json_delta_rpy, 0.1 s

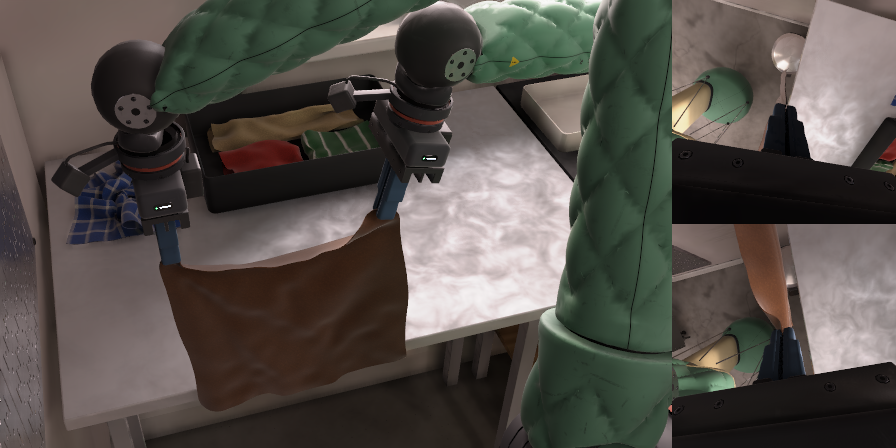R 400 393 303, -5 23 -97, 98 20 0, 2. L 347 641 303, 0 0 -100, 98 20 0, 1. Camera -356 519 943, 75 -7 -66, -9 -100 0

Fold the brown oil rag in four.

{"right": {"grip": 0.00}, "left": {"grip": 0.00}}
